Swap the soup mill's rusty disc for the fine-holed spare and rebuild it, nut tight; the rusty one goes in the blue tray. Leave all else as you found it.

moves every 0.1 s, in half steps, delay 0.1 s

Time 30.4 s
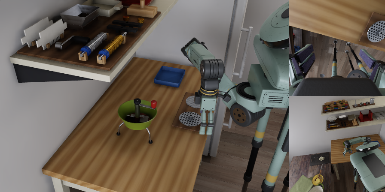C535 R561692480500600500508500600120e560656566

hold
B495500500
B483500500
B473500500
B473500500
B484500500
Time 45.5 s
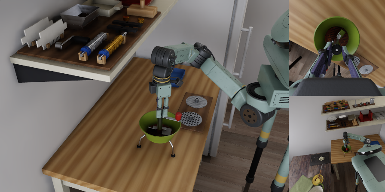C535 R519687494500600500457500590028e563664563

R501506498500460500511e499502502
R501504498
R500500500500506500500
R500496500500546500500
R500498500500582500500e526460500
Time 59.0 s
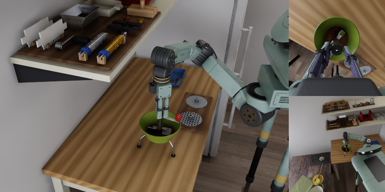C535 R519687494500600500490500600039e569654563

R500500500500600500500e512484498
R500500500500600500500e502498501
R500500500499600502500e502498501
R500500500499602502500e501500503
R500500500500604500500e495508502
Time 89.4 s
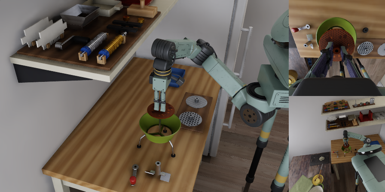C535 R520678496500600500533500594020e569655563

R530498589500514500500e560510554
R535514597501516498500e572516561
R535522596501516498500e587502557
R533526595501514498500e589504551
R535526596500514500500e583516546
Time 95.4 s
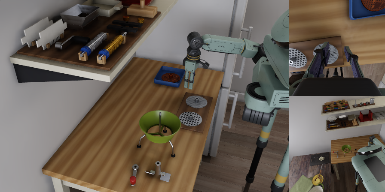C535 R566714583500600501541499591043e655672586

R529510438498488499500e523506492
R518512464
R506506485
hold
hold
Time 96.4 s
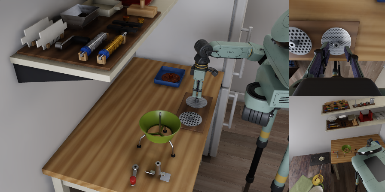C535 R571718571500600500533500595043e659675585

R500534500500498500500
R500526500
R500516500
hold
hold
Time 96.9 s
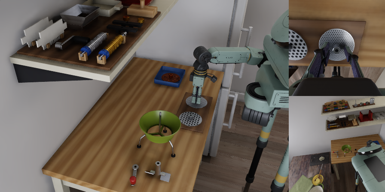C535 R571726571500600500532500595043e659679586

hold
R500500500500500500460
R500500500500500500460
R500500500500500500460
R500500500500500500462
hold
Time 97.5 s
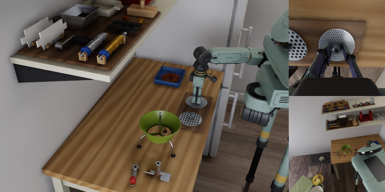C535 R571726571500600500532500595026e659679586

hold
hold
hold
R500492500
R500480500
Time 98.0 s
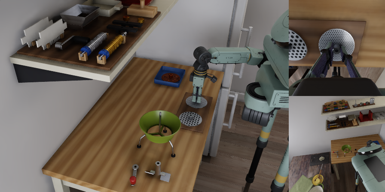C535 R571725571500600500532500595020e659678586

R496466494
R486454481
R476446466e467456501
R466440448e452444501
R457438438e441442501
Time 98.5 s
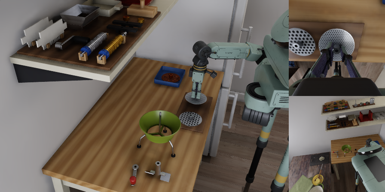C535 R568714565500600500532500595020e652669586

R454438435
R455440433e424466505
R453438432e413484511
R454442435e408486506
R453440432e396494504
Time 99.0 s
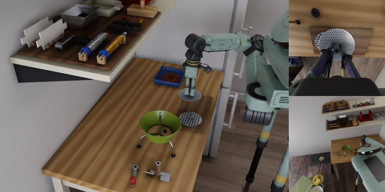C535 R555697547500600500532500595020e630659587

R456440431e392496497
R455442433e402484486
R453442432e407472473
R452446429e418462463
R449452426
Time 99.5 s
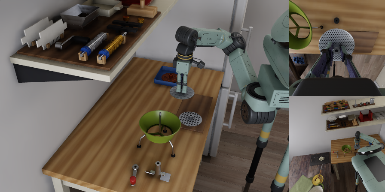C535 R542681528500600500532500595020e603653581

R448460423
R446474423
R445490420e416492453
R445506420e415504455
R446520423e419516456
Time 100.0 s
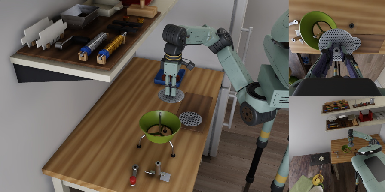C535 R528673507501600500532500595020e581646567

R456528435e426528464
R470534459e454526480
R483528478
R495512491
hold
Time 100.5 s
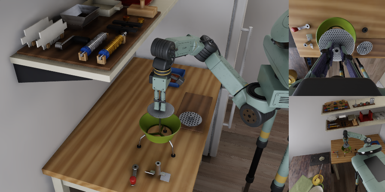C535 R519680494500600500532500595020e569651561

hold
hold
hold
R499508502
R499516502
R500516500
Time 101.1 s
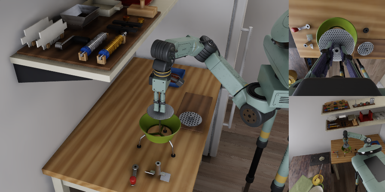C535 R519682494500600500532500595020e569652562

R500514500
R500508500
hold
hold
R500518500
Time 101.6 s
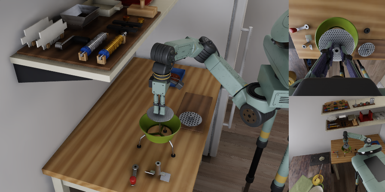C535 R519684494500600500532500595020e569653562

R500538500
R500552500
R500558500
R502562501
R500562500
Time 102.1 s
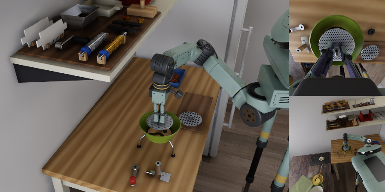C535 R519698494500600500532500595020e568659566

R500556500
R500548500
R500534500e501510507
R502522501
R502510501
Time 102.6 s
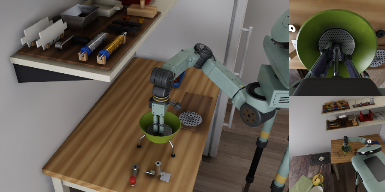C535 R519710494500600500532500595020e568664568

R500502500
hold
hold
R500502500500500500523
hold
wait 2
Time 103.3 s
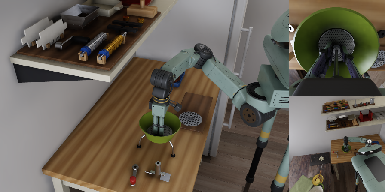C535 R519711494500600500532500595032e568664568

hold
hold
R500488500
R500466500
R500440500
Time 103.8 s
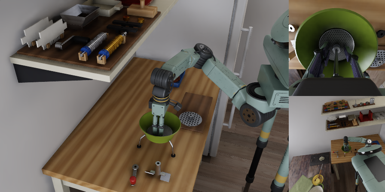C535 R519707494500600500532500595043e568663568

R500420500
R501408498
R498402499
R498418490
R497446471
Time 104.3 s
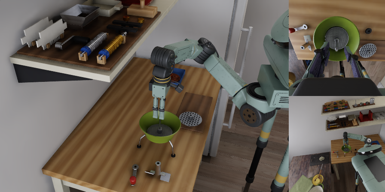C535 R519683493500600500532500595043e569653562

R496476444e481470457
R493496419e467480445
R493512404e442510438
R491532403e439524439
R493550410
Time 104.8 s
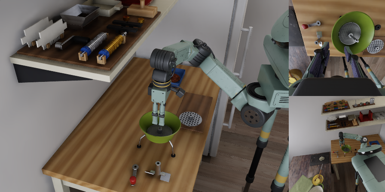C535 R517683472501600500532499595043e557651547

R494562417
R495568426
R495574430
R497570442
R497556462
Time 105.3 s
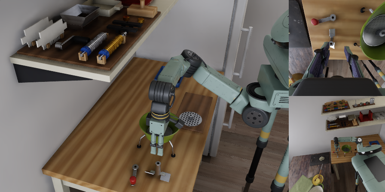C535 R516702452500600501532499595043e547657534

R498536480
R499516493
hold
hold
hold
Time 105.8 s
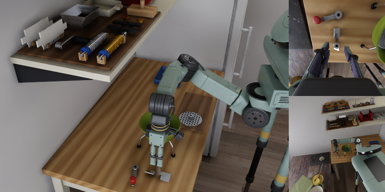C535 R515707449500600500532500595043e546659533

R500514500
R500530500
R499538502
R500536500
R500530500
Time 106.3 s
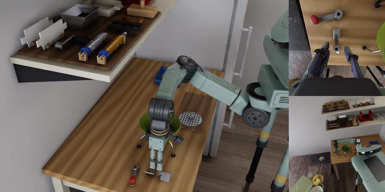C535 R515714449500600500532500595043e545663534

R500522500
R500512500
hold
hold
R500500500500500500460
R500500500500500500460
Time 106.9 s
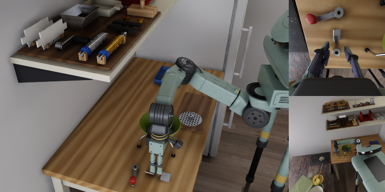C535 R515717449500600500532500595043e544664534

R500500500500500500460
R500500500500500500463
hold
hold
hold
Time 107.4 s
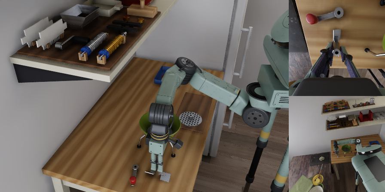C535 R515717449500600500532500595021e544664534

hold
R500496500
R500486500
R500468500
R499440502
